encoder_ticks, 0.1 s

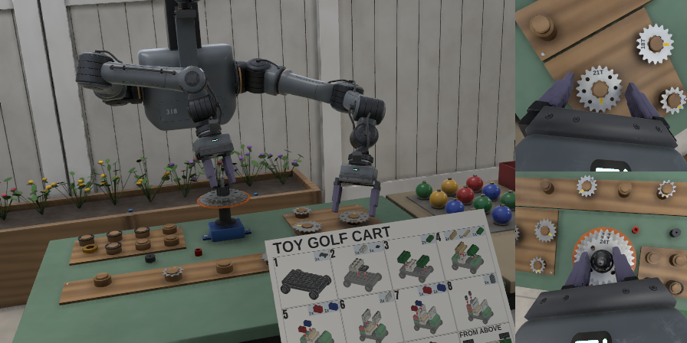R joints 107 12 -104 89 -67 -9 -27, 592 15 152, 47 12 -88, 26 -97 0, 42. L joints 68 52 -65 71 -67 -2 -118, 642 362 39, 36 -31 -88, -64 -76 0, 94. Torso joints 340. Base. Camera 1991 -170 581, -94 19 -28, 21 97 -6
3262,2180,866,3066,1289,1941,1744,42,2825,2645,1310,2854,1284,2026,704,94,340,0,0,2048

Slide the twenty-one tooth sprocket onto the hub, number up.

3262,2177,866,3059,1290,1943,1740,32,2818,2643,1308,2849,1293,2026,699,94,340,0,0,2048
